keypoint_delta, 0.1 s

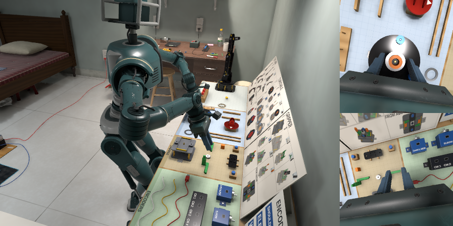R 172 612 828, 40 91 -13, -30 -1 -96, 27. L 192 701 1279, 38 92 -12, -29 0 -96, 60. Base. Camera 1547, 1 49 87, 100 -2 0

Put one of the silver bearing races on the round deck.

R500500500 L500501501498500494501500506 B500500500
